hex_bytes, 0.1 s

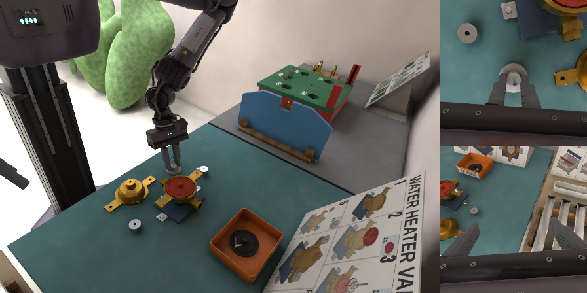R -327 354 254, 77 60 -20, -20 -5 -98, 110. L -88 529 579, 20 95 -26, -79 0 -61, 21. Base. Camera 548, 7 61 79, 99 -11 0

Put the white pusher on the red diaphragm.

8008008008008008000008008008007FD7F77FEDCA800800800
